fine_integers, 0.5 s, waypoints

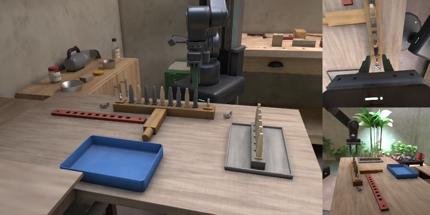R 372 159 132, 0 0 -100, -90 -43 0, 34. Base. Camera 1161 692 469, -68 -61 -41, -65 76 -4
37151,15929,13248,26574,-16754,33,3417,0,0,0

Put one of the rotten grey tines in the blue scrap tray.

37255,15880,6144,26577,-16756,19,3417,6,0,-1
